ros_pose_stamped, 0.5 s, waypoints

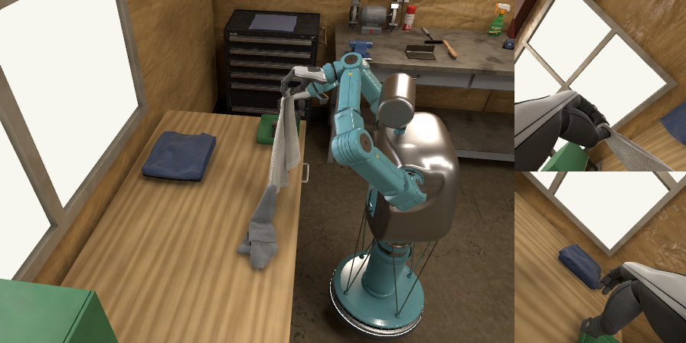R 523 -235 1082, 26 0 -97, 97 0 26, 59, tips 15 10 125, 21 84 125, 4 84 126. L 517 74 1347, 57 10 -82, -81 -13 -57, 0, tips 17 -42 123, 22 -54 125, 5 -53 123. Base. Camera 447 1241 1979, 11 -76 -64, -99 -15 1
right_pose: {position: {x: 0.5225, y: -0.2348, z: 1.0822}, orientation: {x: 0.701, y: 0.701, z: 0.093, w: 0.091}}
right_gripper: {position: 0.0595}
right_thumb: {thumb_x: 0.0148, thumb_y: 0.0096, thumb_z: 0.1247}
right_index: {index_x: 0.0213, index_y: 0.0842, index_z: 0.1253}
right_middle: {middle_x: 0.0041, middle_y: 0.0839, middle_z: 0.1257}
left_pose: {position: {x: 0.5171, y: 0.0741, z: 1.3469}, orientation: {x: -0.728, y: 0.616, z: -0.193, w: 0.231}}
left_gripper: {position: 0.0000}
left_thumb: {thumb_x: 0.0168, thumb_y: -0.0422, thumb_z: 0.1234}
left_index: {index_x: 0.0219, index_y: -0.0543, index_z: 0.1251}
left_middle: {middle_x: 0.0053, middle_y: -0.0526, middle_z: 0.1230}
base: {forward: 0.0000, left: 0.0000, turn_left: 0.000}

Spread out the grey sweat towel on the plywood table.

right_pose: {position: {x: 0.5224, y: -0.2348, z: 1.0822}, orientation: {x: 0.701, y: 0.701, z: 0.093, w: 0.091}}
right_thumb: {thumb_x: 0.0149, thumb_y: 0.0099, thumb_z: 0.1246}
right_index: {index_x: 0.0213, index_y: 0.0836, index_z: 0.1253}
left_pose: {position: {x: 0.5170, y: 0.0741, z: 1.3471}, orientation: {x: -0.728, y: 0.616, z: -0.193, w: 0.231}}
left_thumb: {thumb_x: 0.0205, thumb_y: -0.0766, thumb_z: 0.1033}
left_index: {index_x: 0.0188, index_y: -0.0302, index_z: 0.1122}
left_middle: {middle_x: 0.0052, middle_y: -0.0438, middle_z: 0.1183}
